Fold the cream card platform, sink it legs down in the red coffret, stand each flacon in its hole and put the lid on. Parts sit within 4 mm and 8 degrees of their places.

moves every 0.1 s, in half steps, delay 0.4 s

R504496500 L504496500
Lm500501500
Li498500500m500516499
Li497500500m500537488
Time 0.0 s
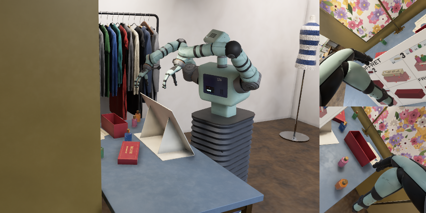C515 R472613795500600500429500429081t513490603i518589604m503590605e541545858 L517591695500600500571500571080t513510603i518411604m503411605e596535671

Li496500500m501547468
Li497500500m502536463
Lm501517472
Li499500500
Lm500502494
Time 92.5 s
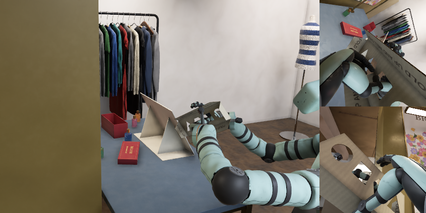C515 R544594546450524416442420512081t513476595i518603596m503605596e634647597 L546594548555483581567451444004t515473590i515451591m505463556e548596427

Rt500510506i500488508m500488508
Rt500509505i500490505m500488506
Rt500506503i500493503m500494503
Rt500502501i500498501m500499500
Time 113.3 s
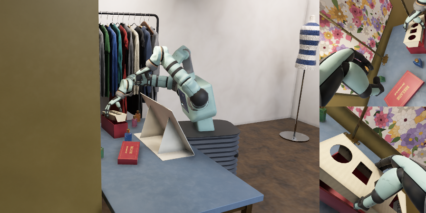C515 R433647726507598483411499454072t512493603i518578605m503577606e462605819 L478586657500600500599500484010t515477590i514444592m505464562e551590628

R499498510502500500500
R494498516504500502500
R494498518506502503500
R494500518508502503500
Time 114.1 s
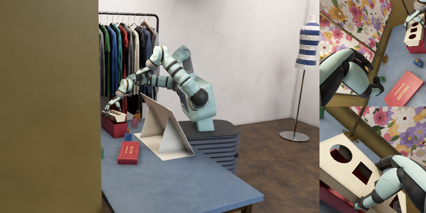C515 R431647729506599486411499454072t512493603i518578605m503577606e463605820 L478586657500600500599500484010t515477590i514444592m505464562e551590628

R502502504504500502500
R502502504504500502500
R502502502504500502500
R504502500504500502500
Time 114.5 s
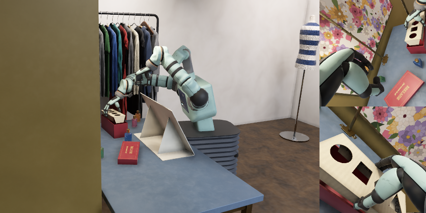C515 R430648731503600492411499454072t512493603i517578605m503577606e463604820 L478586657500600500599500484010t515477590i514444592m505464562e551590628

R504502498504500502500
R507502495
R509502491
R511500491
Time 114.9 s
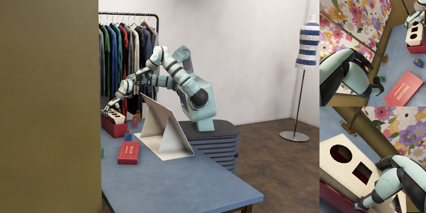C515 R430649731502600495411499454072t512493603i518578605m503577606e463604819 L478586657500600500599500484010t515477590i514444592m505464562e551590628

R507498495
hold
hold
hold
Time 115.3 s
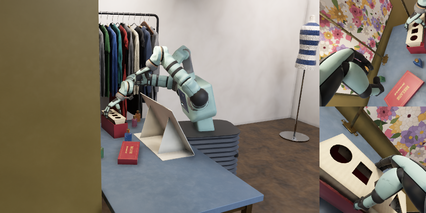C515 R431650730501600497411499454072t512493603i518578605m503577606e462604817 L478586657500600500599500484010t515477590i514444592m505464562e551590628

hold
Rt500512502i500487501m500497500
Rt500501500i500499500m500499500
Rt500499500i500501500m500501500
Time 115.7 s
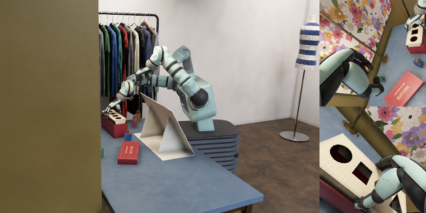C515 R431651729501600497411499454072t512493603i518578605m503577606e462604816 L478586657500600500599500484010t515477590i514444592m505464562e551590628

Rt500499500i500501500m500502500
Rt500499500i500501501m500502500
Rt500499500i500501501m500501500
Rt500496499i500505500m500508500
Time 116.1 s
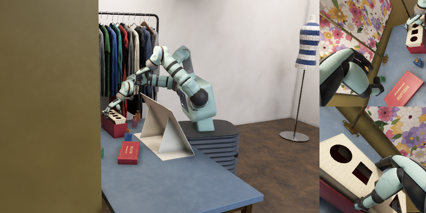C515 R431651729501600497411499454074t512492603i518580605m503577606e462604816 L478586657500600500599500484010t515477590i514444592m505464562e551590628

Rt501493496i500511496m500513497
Ri500511496m500512497
Rt500498498i500506497m500506498
Rt500502501i500502499m500500499
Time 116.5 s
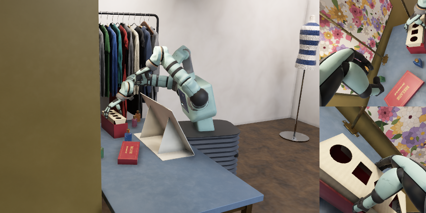C515 R431651729501600497411499454081t512489603i518584605m503582606e462604816 L478586657500600500599500484010t515477590i514444592m505464562e551590628

Rt500503502i500499500m500499500
hold
Ri500499500
hold
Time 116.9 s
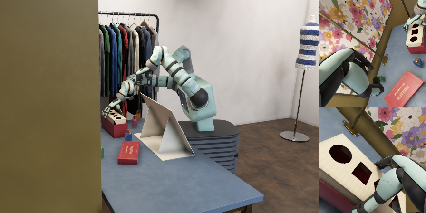C515 R431651729501600497411499454081t513483599i518594602m503595603e462604816 L479586657500600500599500484010t515477590i514444592m505464562e551590628

hold
R504488502
R504472504502496502500
R504460504504494502500
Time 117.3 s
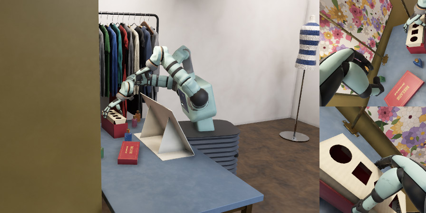C515 R431651729501600497411499454081t513485601i518593602m503594603e462604816 L478586657500600500599500484010t515477590i514444592m505464562e551590628

R504458504504496500500
R504466504504490500500
R502482504502474500500
R502494502500456500500
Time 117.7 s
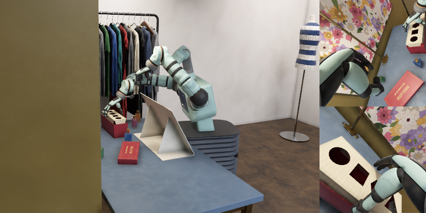C515 R432647729500600498412499452081t513486601i518593602m503594603e463603816 L478586657500600500599500484010t515477590i514444592m505464562e551590628

R502498502500436500500
R502498504500420500500
R502498504500408498500
R500498502500400498500
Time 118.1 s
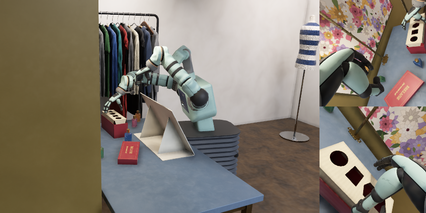C515 R432642729500600501420500440081t513486601i518593602m503594603e463600817 L479586657500600500599500484010t515477590i514444592m505464562e551590628

R500498500498398500500
R502498502498406500500
R504498502500422500500
R504498502500442502500
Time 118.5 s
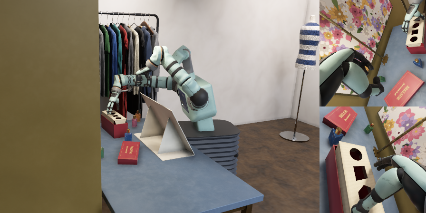C515 R432642730500600501472501404081t513486601i518593602m503594603e462608820 L479586657500600500599500484010t515477590i514444592m505464562e551590628

R504496502500464502500
R502496502502480500500
R502498502502492500500
hold
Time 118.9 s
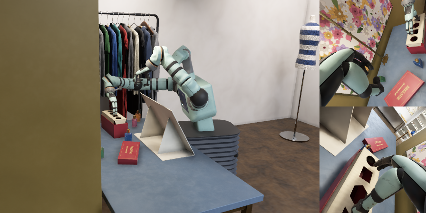C515 R432642729500600500537500407081t513486601i518593602m503594603e462614809 L478586657500600500599500484010t515477590i514444592m505464562e551590628

hold
R501512506498502500500
R499528506496502498500
R500534504496502498500
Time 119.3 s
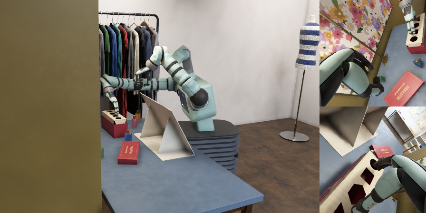C515 R432642729500600500550500413081t513486601i518593602m503594603e463613803 L479586657500600500599500484010t515477590i514444592m505464562e551590628

R502532502
R504532502
R504532502
R502532504
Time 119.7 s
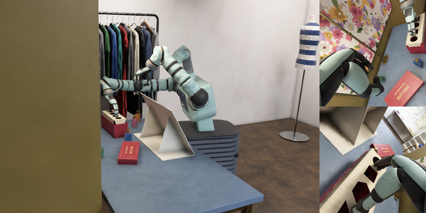C515 R432646730501600498549498413081t513486601i518593602m503594603e463616804 L479586657500600500599500484010t515477590i514444592m505464562e551590628

R502532502
R502530502
R502526502
R502518502
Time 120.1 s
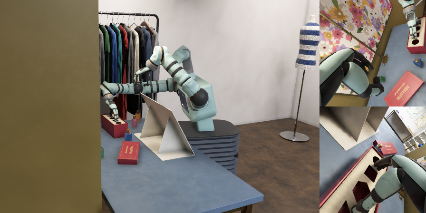C515 R432654730501600498548498412081t513486601i518593602m503594603e463621805 L479586657500600500599500484010t515477590i514444592m505464562e551590628

R502510502
R504508504
R504506504
R502502502
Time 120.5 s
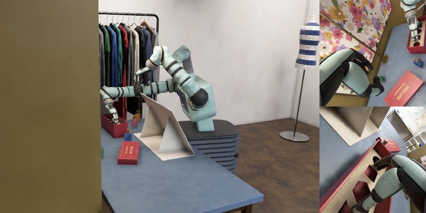C515 R432661730501600498548498412081t513486601i518593602m503594603e464625805 L478586657500600500599500484010t515477590i514444592m505464562e551590628

hold
Rt500501500
Rm500499500
R502496502
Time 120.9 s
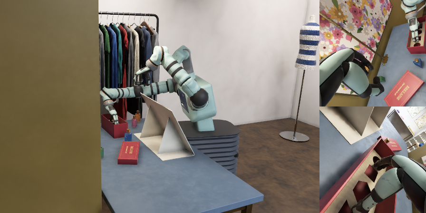C515 R432663730501600498548497412081t513486601i518593602m503594603e464626805 L479586657500600500599500484010t515477590i514444592m505464562e551590628

R502472502
R504444502
R504422504
R505414507t500501501i500498501m500498501e494448497
R513428511500504500500t500503501m500499500
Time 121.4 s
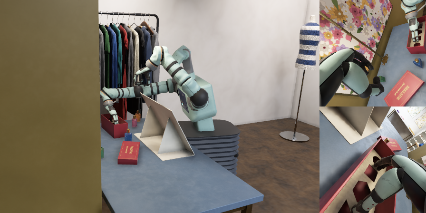C515 R432662730501600498548498412081t513486601i518593602m504593603e464626805 L478586657500600500599500484010t515477590i514444592m505464562e551590628

R520448518500510500500t500512503i500492503m500496501
R526468525500516500500t500503502i500497502m500497502
R529482529500520500500t500503502i500497502m500494502
R533490533500520498500t500498500i500497501m500497501
